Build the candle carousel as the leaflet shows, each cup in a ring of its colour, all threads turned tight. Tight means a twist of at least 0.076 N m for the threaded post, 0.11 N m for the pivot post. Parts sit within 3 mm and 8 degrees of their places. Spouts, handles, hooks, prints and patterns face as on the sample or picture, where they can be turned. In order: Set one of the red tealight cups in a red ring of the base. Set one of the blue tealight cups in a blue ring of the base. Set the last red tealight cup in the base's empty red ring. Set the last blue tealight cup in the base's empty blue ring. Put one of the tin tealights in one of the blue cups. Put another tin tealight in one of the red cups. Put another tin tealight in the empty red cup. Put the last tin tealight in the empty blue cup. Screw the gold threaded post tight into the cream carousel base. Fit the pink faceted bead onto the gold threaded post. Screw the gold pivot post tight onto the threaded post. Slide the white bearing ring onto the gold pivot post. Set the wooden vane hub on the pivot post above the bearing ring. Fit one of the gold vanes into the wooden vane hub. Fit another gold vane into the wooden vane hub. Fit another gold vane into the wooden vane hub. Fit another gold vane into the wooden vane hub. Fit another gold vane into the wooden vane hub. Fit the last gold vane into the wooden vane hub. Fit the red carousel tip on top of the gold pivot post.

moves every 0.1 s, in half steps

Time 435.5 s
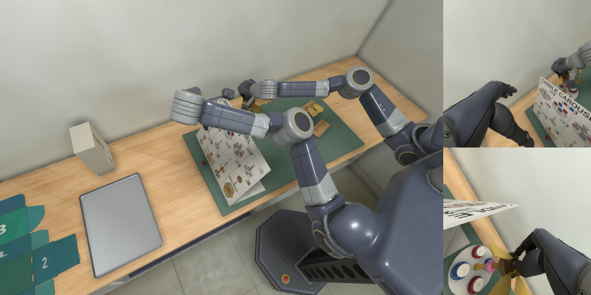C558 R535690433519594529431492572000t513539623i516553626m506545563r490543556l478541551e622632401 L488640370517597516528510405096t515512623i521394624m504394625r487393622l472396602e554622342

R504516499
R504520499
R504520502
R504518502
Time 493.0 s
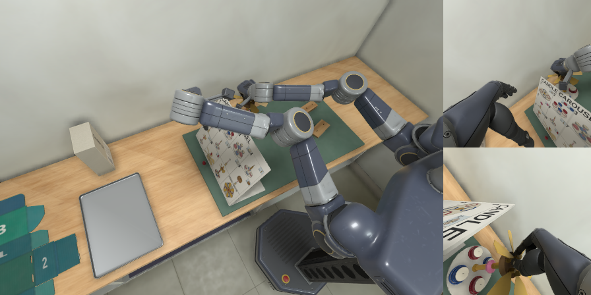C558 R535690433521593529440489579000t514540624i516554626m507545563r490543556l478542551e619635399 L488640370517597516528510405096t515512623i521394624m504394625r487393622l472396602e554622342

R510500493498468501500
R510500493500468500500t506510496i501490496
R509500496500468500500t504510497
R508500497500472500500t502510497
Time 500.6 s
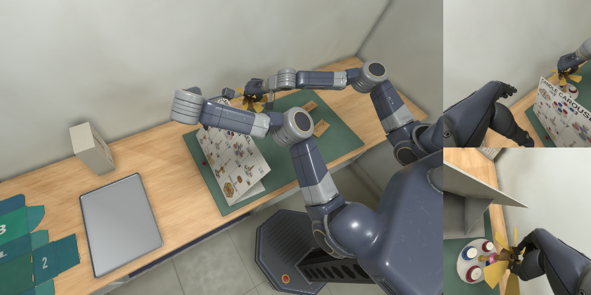C558 R542687431511595530406500534008t515530625i515565626m506544574r490540566l479539560e639632410 L488640370517597515528510405096t515512623i521394624m504394625r487393622l472396602e554622342

R506484501
R515458506i500499500
R522434513
R530418520i500499500e524468499
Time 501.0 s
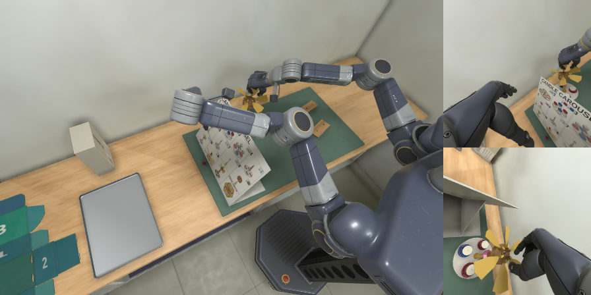C558 R545677433511595530406500534008t515530625i515564626m506543574r490540566l479539560e642629411 L488640370517597516528510405096t515512623i521394624m504394625r487393622l472396602e554621342

R536414525e526464498
R542414529e529468498
R542420529e526472498
R538436527
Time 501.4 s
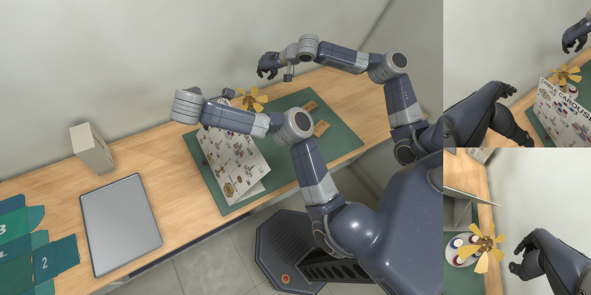C558 R553659440511595530406500534008t515530625i515563626m506543574r490540566l479539560e649621410 L488640370517597516528510405096t515512623i521394624m504394625r487393622l472396602e554622342

R533456520
R524476515e508512507
R514488509e500518507
hold
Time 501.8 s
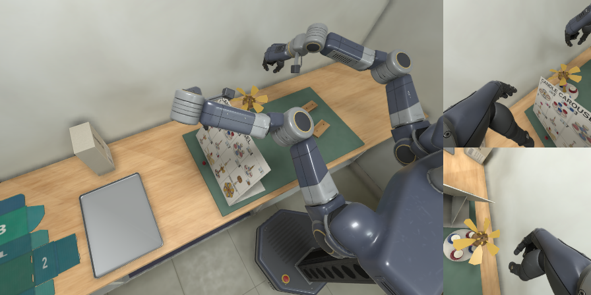C558 R558654443511595530406500534008t515530625i515563626m506543574r490540566l479539560e652622411 L488640370517597515528510405096t515512623i521394624m504394625r487393622l472396602e554622342

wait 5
R500498497
hold
hold
hold
hold
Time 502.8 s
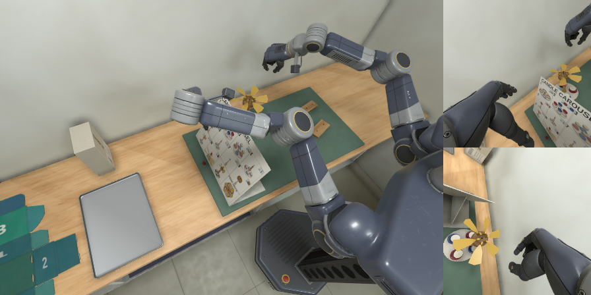C558 R557654443511595530406500534008t515530625i515563626m506543574r490540566l479539560e652622411 L488640370517597516528510405096t515512623i521394624m504394625r487393622l472396602e554622342

Le490520503
Le481536504
hold
hold
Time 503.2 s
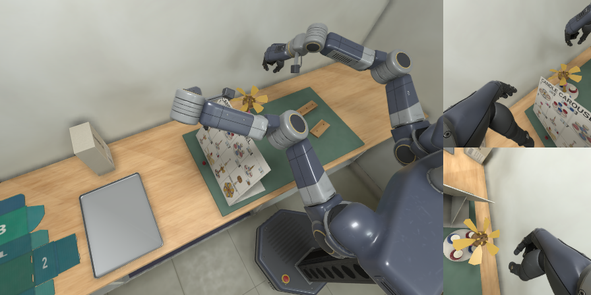C558 R557654443511595530406500534008t515530625i515563626m506543574r490540566l479539560e652622411 L488640370517597515528510405096t515512623i521394624m504394625r487393622l472396602e552626343

hold
hold
Re491518504
Re484534509
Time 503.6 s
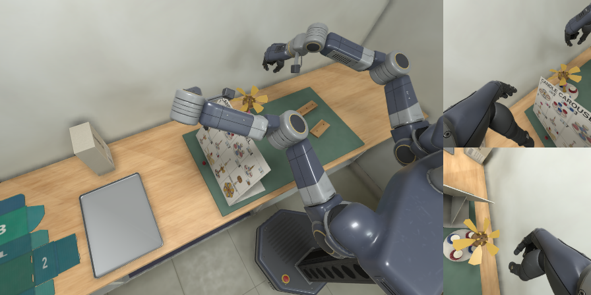C558 R557654443511595530406500534008t515530625i515563626m506543574r490540566l479539560e652623411 L488640370517597516528510405096t515512623i521394624m504394625r487393622l472396602e552626343

Re484540509
R502500499e488534507
Re492520503
hold
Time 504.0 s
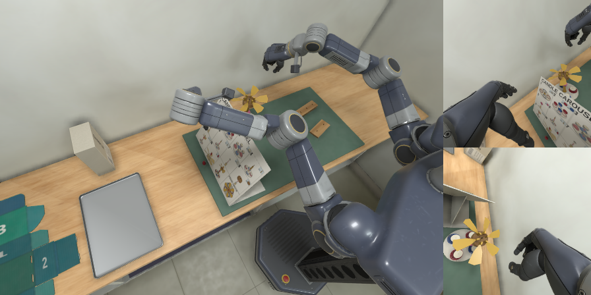C558 R557654443511595530406500534008t515530625i515563626m506543574r490540566l479539560e650629413 L488640370517597515528510405096t515512623i521394624m504394625r487393622l472396602e552626343

hold
B500501500
B500505500
B500511501
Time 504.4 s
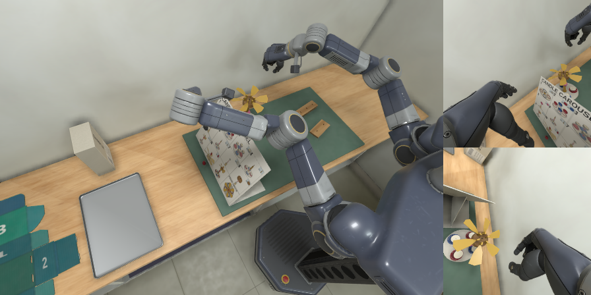C558 R557654442511595530406500534008t515530625i515563626m506543574r490540566l479539560e649630413 L488640370517597515528510405096t515512623i521394624m504394625r487393622l472396602e551626342

B500518501
B501525502
B501531502
B501536502
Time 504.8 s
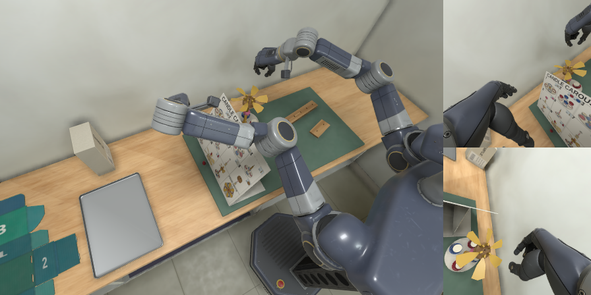C558 R546654435511595530406500534008t515530625i515563626m506543574r490540566l479539560e640629406 L477640361517597516529510405096t515512623i521394624m504394625r487393622l472396602e542626336

B501540503
B501545503
B500550503
B500554503
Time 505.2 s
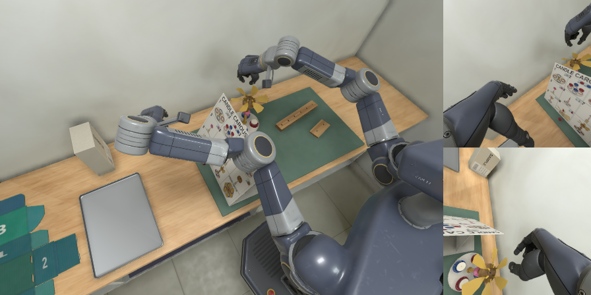C558 R528654422511595530406500533008t515530625i515563626m506543574r490540566l479539560e624629395 L460640348517597516530510405096t515512623i521394624m504394625r487393622l472396602e526626323

B501558504
B502561505
B501564505
B501566504
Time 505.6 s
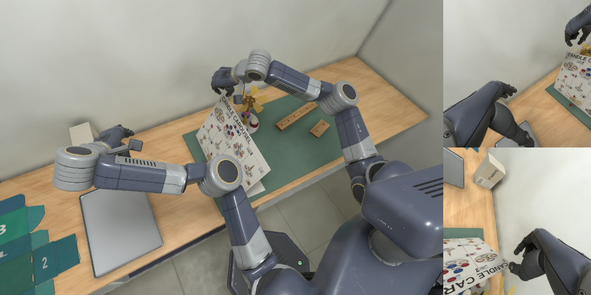C558 R504654404510595531405500532008t515530625i515563626m506543574r490540566l479539560e600629379 L437640329516597516531510406096t515512623i521394624m504394625r487393622l472396602e504626306

B501568504
B501568504
B501568505
B501568505
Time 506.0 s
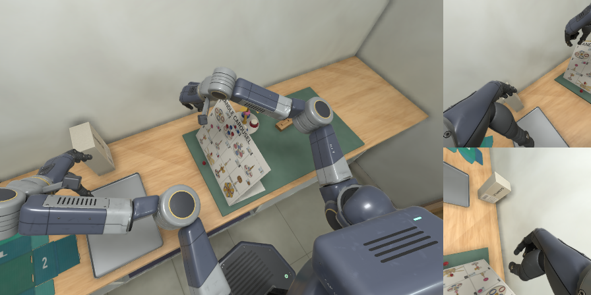C558 R478654383510595531405500530008t515530625i515563626m506543574r490540566l479539560e575629360 L412640308516597516533510406096t515512623i521394624m504394625r487393622l472396602e479626286

B501568505
B501567504
B501564504
B501561504
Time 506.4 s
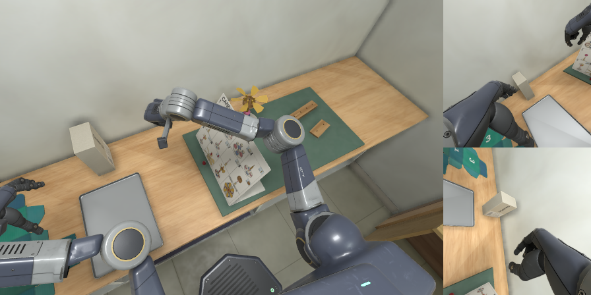C558 R453654364510595531404500529008t515530625i515563626m506543574r490540566l479539560e550629341 L388640287516597517534510406096t515512623i521394624m504394625r487393622l472396602e456626266

B501559504
B501556504
B501551503
B501546503
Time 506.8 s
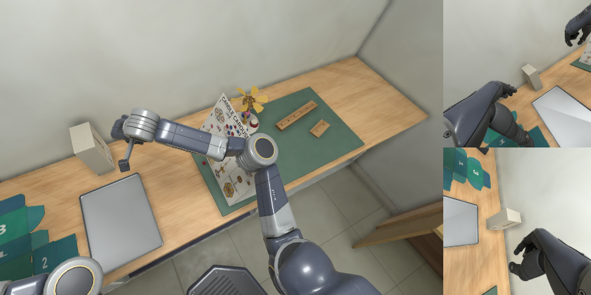C558 R432654347510594531404500528008t515530625i515563626m506543574r490540566l479539560e530629326 L369640270516597517535510407096t515512623i521394624m504394625r487393622l472396602e436626249

B501542503
B501537503
B501531502
B501525501
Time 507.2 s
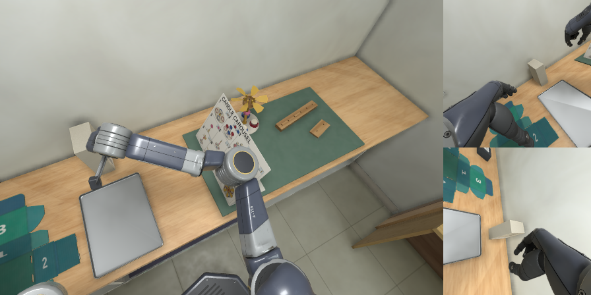C558 R421654338509595531404500527008t515530625i515563626m506543574r490540566l479539560e516629315 L357640260516597517535510407096t515512623i521394624m504394625r487393622l472396602e423626238

B500519501
B500513501
B500507501
hold
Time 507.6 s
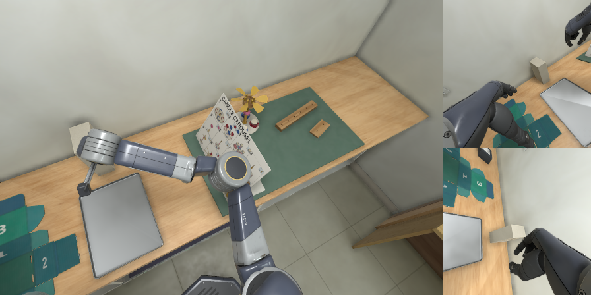C558 R416654333509595531404500527008t515530625i515563626m506543574r490540566l479539560e511629311 L352640255516597517536510407096t515512623i521394624m504394625r487393622l472396602e418626234

hold
hold
hold
hold
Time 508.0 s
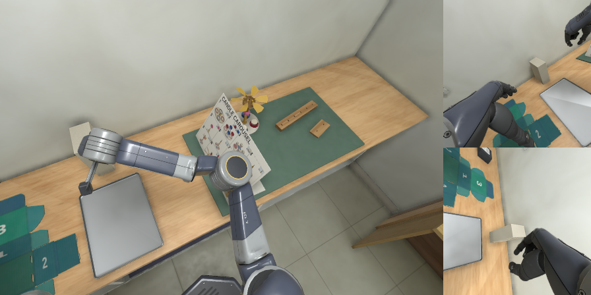C558 R416654334509595531404500527008t515530625i515563626m506543574r490540566l479539560e511629311 L353640256516597517536510407096t515512623i521394624m504394625r487393622l472396602e418626234

hold
hold
hold
R511504504500502500500t500497500i500503500
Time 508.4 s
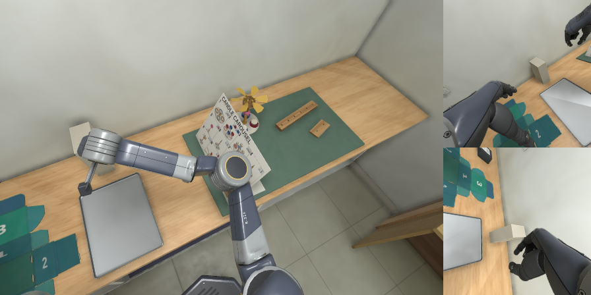C558 R416654334509595531404500527008t515530625i515563626m506543574r490540566l479539560e511629311 L353640256516597517536510407096t515512623i521394624m504394625r487393622l472396602e418626234

R522510509500504500500t500495500i500505500
R539522518502508499500t500495500
R552534526503510498500
R561550534503516498500
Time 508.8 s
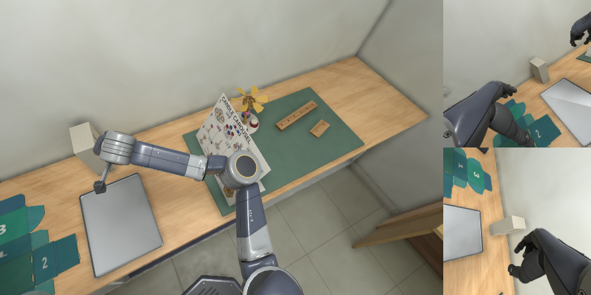C558 R425661339512594532406501534015t515525625i515568626m506543574r490540566l479539560e518632313 L353640256516597517536510407096t515512623i521394624m504394625r487393622l472396602e418626234

R566558538503520498500e552522513
R569564538503522498500e553520510
R569566536505524496500e546526508
R566566535504526495500e536526505
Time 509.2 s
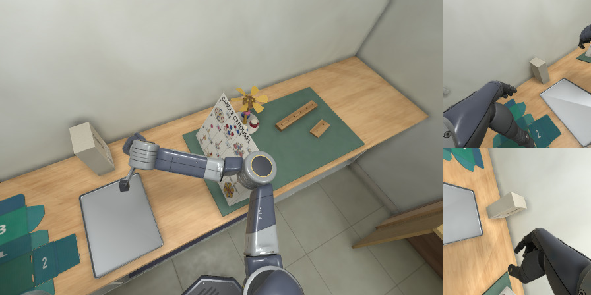C558 R440675347520593532413502550015t515525625i515568626m506543574r490540566l479539560e530637316 L353640256516597517536510407096t515512623i521394624m504394625r487393622l472396602e418626234

R565566536504528495500e532524503
R566566538506528495500e534524502
R565568536506528495500e528526501
R565568536505528496500e523526500
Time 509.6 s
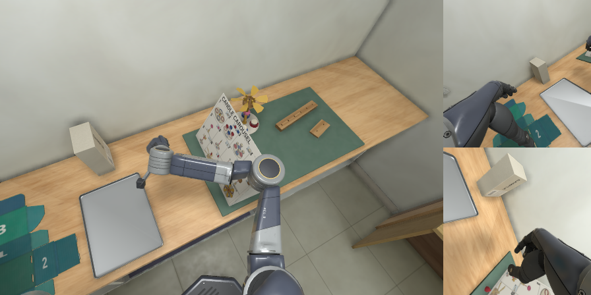C558 R455690356530591530426502567015t515525625i515568626m506543574r490540566l479539560e537643316 L353640256516597517536510407096t515512623i521394624m504394625r487393622l472396602e418626234

R565568536505528496500
R564568535504528495500
R564568535505526494500
R564570535506524495500
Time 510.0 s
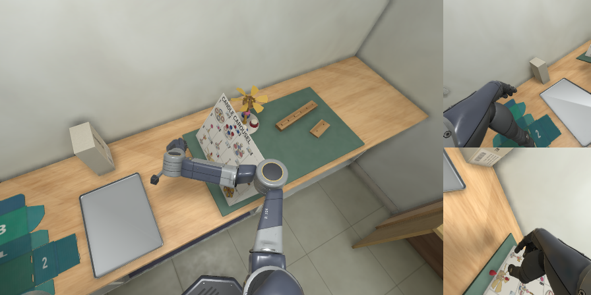C558 R470706364539589526442502581015t515525625i515568626m506543574r490540566l479539560e542650316 L353640256516597517536510407096t515512623i521394624m504394625r487393622l472396602e418626234

R562570536505524496500e510530497
R560568533503522498500
R556566531503518498500
R544560525503512498500
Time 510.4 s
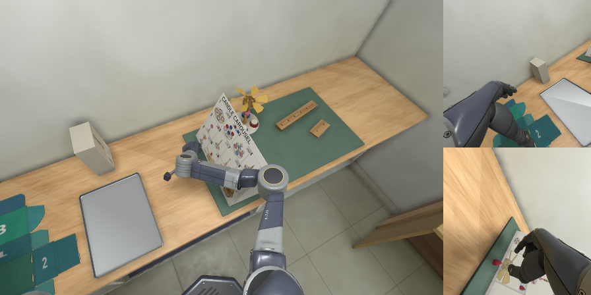C558 R482722372544587521455501589015t515525625i515568626m506543574r490540566l479539560e546657315 L353640256516597517536510407096t515512623i521394624m504394625r487393622l472396602e418626233

R533550518503508498500
R519532508502506499500
R508518501e494506499
R503508498
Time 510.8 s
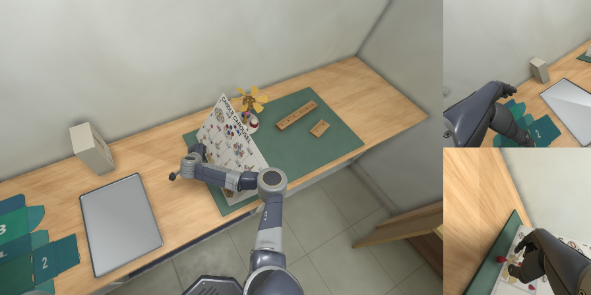C558 R486728374545587520458501591015t515525625i515568626m506543574r490540566l479539560e546662314 L353640256516597517536510407096t515512623i521394624m504394625r487393622l472396602e418626234

hold
hold
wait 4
R499496498
hold
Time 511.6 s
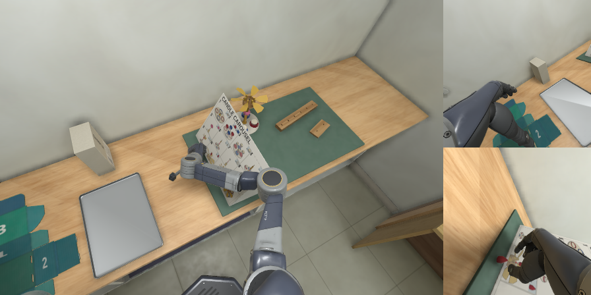C558 R486728374545587521458501591015t515525625i515568626m506543574r490540566l479539560e546661314 L353640256516597517536510407096t515512623i521394624m504394625r487393622l472396602e418626234

R499498498
hold
hold
R504512495
R508528494501500502500
